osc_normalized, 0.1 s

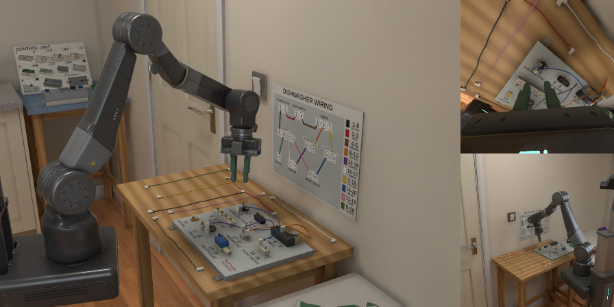R 542 121 121, -9 -15 -98, 86 -52 0, 26. Base. Camera 215 -1306 723, 19 92 -34, 98 -21 -1

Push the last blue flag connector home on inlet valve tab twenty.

[-0.005, -0.002, -0.015, 0.003, -0.014, 0.028, 0.53, 0.000, 0.000, 0.000]
